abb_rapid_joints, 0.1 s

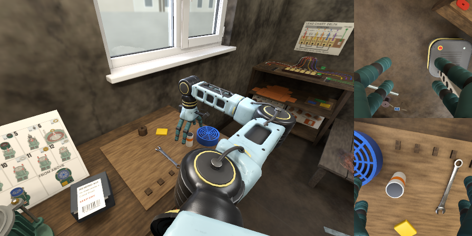R joints 98 127 -93 100 86 -97 -97, 174 -629 129, -5 4 -100, 35 94 2, 112, tips 18 -74 126, 19 74 127, -19 74 127, -19 -74 127. L joints 128 102 -101 128 -79 115 -60, 302 399 242, 0 0 -100, 0 -100 0, 56, tips 19 36 131, 19 -36 131, -19 -37 131, -19 36 131. Torso joints 623. Base. Head -74 34. Camera 75 -85 582, 23 -79 -56, -96 -28 0
T_ROB_R: MoveAbsJ [98.0,127.2,-93.1,99.6,86.3,-97.5,-97.2], vmax, fine, tool0;
T_ROB_R: g_MoveTo 111.7;
T_ROB_R: Set_thumb [18.5,-73.7,126.2];
T_ROB_R: Set_index [18.6,73.9,126.6];
T_ROB_R: Set_middle [-18.6,73.8,126.7];
T_ROB_R: Set_ring [-18.6,-73.9,126.7];
T_ROB_L: MoveAbsJ [128.4,102.2,-101.5,128.2,-79.2,114.9,-60.5], vmax, fine, tool0;
T_ROB_L: g_MoveTo 56.3;
T_ROB_L: Set_thumb [18.8,36.0,131.0];
T_ROB_L: Set_index [18.6,-36.4,130.9];
T_ROB_L: Set_middle [-18.6,-36.5,130.9];
T_ROB_L: Set_ring [-18.6,36.3,131.0];
Set_torso [622.9];
Set_base [0.0,0.0,0.0];
Set_head [-73.8,34.3];

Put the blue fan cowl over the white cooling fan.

T_ROB_R: MoveAbsJ [97.6,128.1,-94.1,86.4,84.7,-92.9,-111.3], vmax, fine, tool0;
T_ROB_R: Set_index [18.6,73.8,126.0];
T_ROB_R: Set_middle [-18.6,73.7,126.1];
T_ROB_R: Set_ring [-18.6,-73.7,126.0];
T_ROB_L: g_MoveTo 56.2;
T_ROB_L: Set_thumb [18.8,36.2,131.0];
T_ROB_L: Set_index [18.6,-36.6,130.9];
T_ROB_L: Set_middle [-18.6,-36.7,130.9];
T_ROB_L: Set_ring [-18.6,36.1,131.0];
Set_base [0.0,-0.1,0.0];
